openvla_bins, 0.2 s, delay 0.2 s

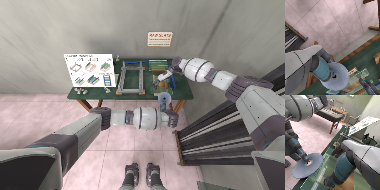R 175 -68 885, 0 73 68, -99 7 -8, 90, tips 24 1 153, 33 111 155, 10 111 152. L 188 64 861, 8 -76 64, 2 -64 -77, 0, tips 16 -45 152, 34 -67 154, 9 -66 155. Base. Head 0 54. Camera 726, 0 -58 -81

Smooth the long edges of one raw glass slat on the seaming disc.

128 128 128 128 128 128 185 128 128 128 128 128 128 128 128 128 150 128 127 129 129 127 0 130 128 128 128 128 128 127 130 127 128 128 128 128 128
